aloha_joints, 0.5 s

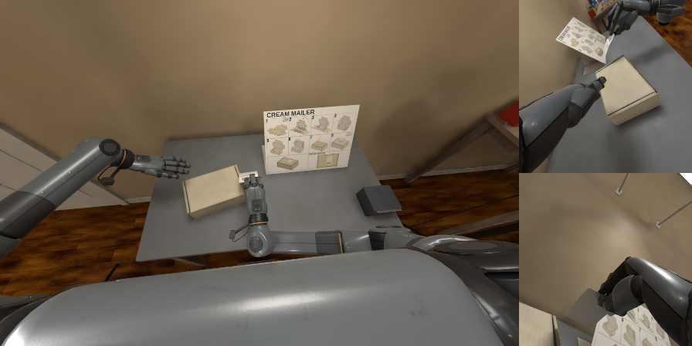R joints 15 30 -82 91 -85 -84 122, 436 0 964, 90 5 -43, 43 -5 90, 0, tips 17 39 123, 24 50 125, 6 53 123, -13 47 120. L joints 11 69 -24 104 93 -63 -49, 484 330 944, -8 6 -99, -38 92 9, 27, tips 58 -103 74, 33 -139 101, 6 -153 101, -22 -144 97. Torso joints 784. Base. Head -6 58. Camera 119 -7 1524, 53 -5 -85, -10 -99 0
[0.198, 1.211, -0.421, 1.819, 1.627, -1.096, -0.859, 0.28, 0.058, -0.103, 0.074, 0.033, -0.139, 0.101, 0.006, -0.153, 0.101, -0.022, -0.144, 0.097, 0.270, 0.517, -1.432, 1.585, -1.483, -1.464, 2.130, 0.00, 0.017, 0.039, 0.123, 0.024, 0.050, 0.125, 0.006, 0.053, 0.123, -0.013, 0.047, 0.120, 0.784, 0.000, 0.000, 0.000, -0.103, 1.013]

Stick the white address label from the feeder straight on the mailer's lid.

[0.149, 1.245, -0.419, 1.877, 1.598, -1.075, -0.961, 0.28, 0.058, -0.104, 0.074, 0.033, -0.143, 0.096, 0.006, -0.153, 0.101, -0.022, -0.144, 0.097, 0.383, 0.241, -1.459, 1.333, -1.468, -1.348, 2.156, 0.00, 0.019, 0.047, 0.120, 0.023, 0.043, 0.122, 0.006, 0.049, 0.121, -0.013, 0.047, 0.120, 0.784, 0.000, 0.000, 0.000, -0.103, 1.012]
